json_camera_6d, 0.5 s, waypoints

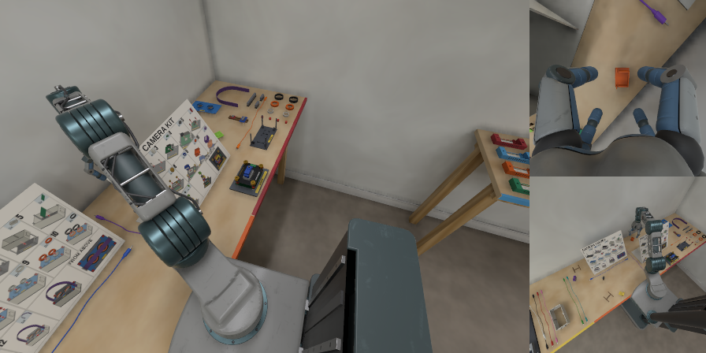R -549 -37 840, 0 64 77, -85 -41 34, 93, tips 0 -56 158, 56 0 158, 0 56 158, -56 0 157. Base. Head -74 50. Camera 748, 0 -64 -77
{"arm": {"position": [-0.549, -0.037, 0.840], "rotation": [-0.529, 0.653, -0.542, -0.849, -0.406, 0.339], "gripper": 0.093, "thumb": [0.000, -0.056, 0.158], "index": [0.056, 0.000, 0.158], "middle": [0.000, 0.056, 0.158], "ring": [-0.056, 0.000, 0.157]}, "base": [0.000, 0.000, 0.000], "head": [-1.299, 0.878]}

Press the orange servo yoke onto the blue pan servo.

{"arm": {"position": [-0.555, -0.004, 0.885], "rotation": [-0.531, 0.652, -0.541, -0.847, -0.412, 0.336], "gripper": 0.094, "thumb": [0.000, -0.056, 0.158], "index": [0.056, 0.000, 0.158], "middle": [0.000, 0.057, 0.158], "ring": [-0.056, 0.000, 0.158]}, "base": [0.000, 0.000, 0.000], "head": [-1.298, 0.878]}
